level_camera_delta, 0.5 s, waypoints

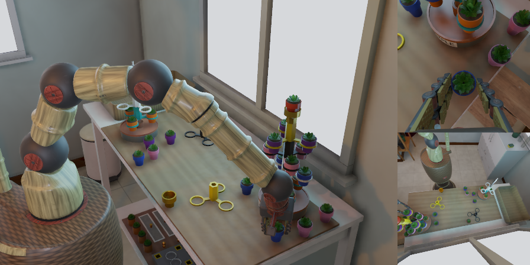R 226 916 985, 13 90 41, 96 -1 -28, 47. Base. Camera 992, -1 50 87, 100 2 0

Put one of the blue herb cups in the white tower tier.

R389414652500488501497
